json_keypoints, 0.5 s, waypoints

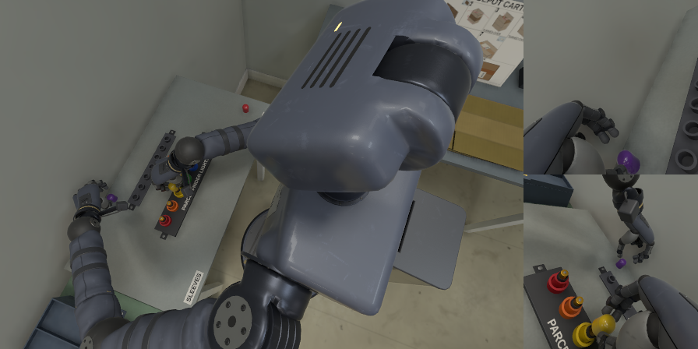R 465 47 960, 0 0 -100, 82 58 0, 20, tips 15 31 123, 23 66 125, 6 65 125, -10 43 56, -22 41 51. L 668 169 914, 21 -15 -97, -79 56 -26, 36, tips 15 -22 124, 24 -72 125, 6 -72 125, -10 -40 66, -22 -39 60. Base. Camera 96 153 1777, 14 -31 -94, -90 -44 0
{"right": {"points": [465.3, 46.3, 1079.9, 449.1, 35.3, 959.9, 481.5, 58.1, 960.0], "thumb": [15.5, 31.1, 123.4], "index": [23.3, 66.1, 125.0], "middle": [6.0, 65.2, 124.8], "ring": [-10.5, 42.8, 56.2], "little": [-22.1, 41.5, 50.7]}, "left": {"points": [643.2, 186.9, 1030.3, 646.4, 184.7, 907.1, 690.4, 153.7, 921.4], "thumb": [14.6, -21.6, 123.8], "index": [24.2, -72.2, 125.2], "middle": [5.7, -72.4, 124.9], "ring": [-10.0, -40.3, 65.9], "little": [-21.7, -39.0, 59.6]}, "base": [0.0, 0.0, 0.000]}

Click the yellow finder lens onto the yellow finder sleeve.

{"right": {"points": [465.4, 44.8, 1055.8, 455.1, 37.8, 935.8, 475.6, 52.3, 935.8], "thumb": [16.5, 41.9, 120.3], "index": [22.4, 60.3, 123.6], "middle": [6.0, 61.1, 123.0], "ring": [-10.1, 42.5, 56.1], "little": [-21.4, 41.5, 51.5]}, "left": {"points": [643.4, 187.2, 999.7, 646.1, 184.7, 876.6, 690.1, 154.0, 890.7], "thumb": [14.7, -21.7, 123.8], "middle": [5.7, -71.8, 124.9], "ring": [-10.1, -40.4, 65.8], "little": [-20.9, -39.8, 59.1]}}
